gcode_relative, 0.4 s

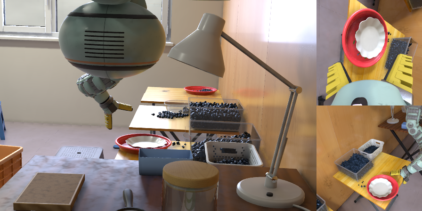R 557 42 147, 28 -58 -77, 32 -70 64, 87. Camera -1463 -225 646, 98 5 -21, 6 -100 4

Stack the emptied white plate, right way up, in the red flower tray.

M2
